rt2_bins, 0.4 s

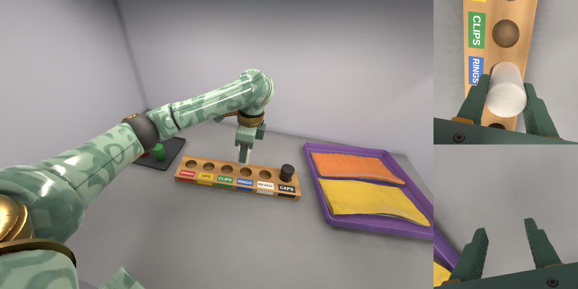R 433 -271 908, 1 -1 -100, -99 -14 -1, 45. L 552 173 908, 0 0 -100, 97 24 0, 38. Base. Head 32 41. Camera 178 44 1287, 64 39 -66, 52 -85 0

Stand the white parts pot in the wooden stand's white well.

0 128 128 128 128 128 128 152 139 91 120 128 128 128 173 128 128 128 128 128
